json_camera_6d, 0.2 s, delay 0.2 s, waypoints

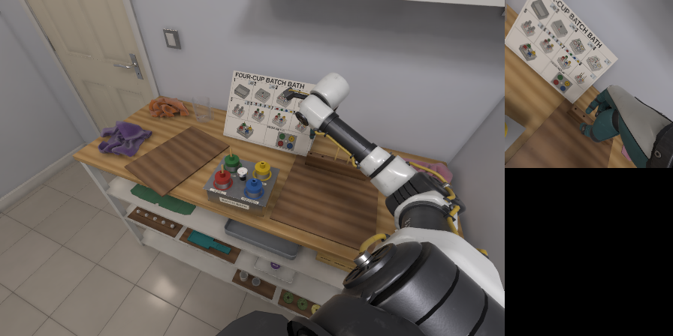R 202 -122 781, 0 71 70, 24 -68 69, 11, tips 15 29 125, 15 65 125, 6 44 74, -10 40 66, -21 39 59. Base. Head -37 45. Camera 695, 0 -71 -70
{"arm": {"position": [0.202, -0.122, 0.781], "rotation": [-0.970, -0.172, 0.174, 0.244, -0.683, 0.688], "gripper": 0.011, "thumb": [0.015, 0.029, 0.125], "index": [0.015, 0.065, 0.125], "middle": [0.006, 0.044, 0.074], "ring": [-0.010, 0.040, 0.066], "little": [-0.021, 0.039, 0.059]}, "base": [0.000, 0.000, 0.000], "head": [-0.648, 0.779]}

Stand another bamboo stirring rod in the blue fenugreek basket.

{"arm": {"position": [0.289, -0.120, 0.824], "rotation": [-0.858, -0.361, 0.365, 0.513, -0.609, 0.605], "gripper": 0.010, "thumb": [0.015, 0.028, 0.124], "index": [0.015, 0.065, 0.125], "middle": [0.006, 0.044, 0.073], "ring": [-0.010, 0.040, 0.066], "little": [-0.021, 0.039, 0.059]}, "base": [0.000, 0.000, 0.001], "head": [-0.640, 0.781]}
